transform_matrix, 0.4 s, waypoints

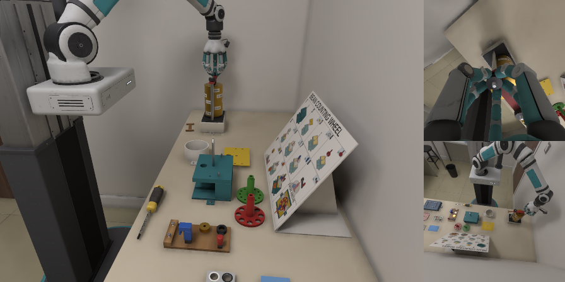R 454 497 255, 0 0 -100, 1 -100 0, 27, tips 0 -22 145, 18 -10 145, 13 16 146, -8 20 146, -21 -6 146. Base. Camera 524 -811 525, -6 90 -44, 100 6 -1
matrix: 1.000 0.011 -0.002 0.454 0.011 -1.000 -0.002 0.497 -0.002 0.002 -1.000 0.255; gripper: 0.027; thumb: 0.000 -0.022 0.145; index: 0.018 -0.010 0.145; middle: 0.013 0.016 0.146; ring: -0.008 0.020 0.146; little: -0.021 -0.006 0.146
base: 0.000 0.000 0.000

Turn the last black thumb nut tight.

matrix: 1.000 0.008 -0.002 0.454 0.008 -1.000 -0.002 0.497 -0.002 0.002 -1.000 0.255; gripper: 0.057; thumb: 0.000 -0.037 0.146; index: 0.036 -0.012 0.147; middle: 0.022 0.031 0.146; ring: -0.022 0.031 0.147; little: -0.036 -0.012 0.147
